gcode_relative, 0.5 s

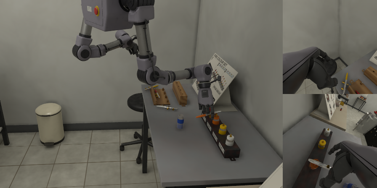R 385 -390 123, 30 9 -95, -60 -76 -26, 53, tips 15 0 124, 25 93 125, 5 43 74, -11 40 66, -27 37 59. L 388 300 253, 36 -30 -88, -64 -77 0, 28, tips 15 -17 125, 23 -76 126, 5 -43 74, -11 -40 66, -27 -38 59. Base. Camera -663 -1271 826, 51 75 -42, 83 -56 1

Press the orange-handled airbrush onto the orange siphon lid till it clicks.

T1 G91 G1 X32.0 Y-13.0 Z24.4 A-12.9 B7.1 C7.0 S70.8
T1 M100 (thumb) -0.1 -7.9 -0.9
T1 M100 (index) 0.8 8.8 -1.1
T2 G91 G1 X0.0 Y0.0 Z0.0 A0.0 B0.0 C0.0 S27.8
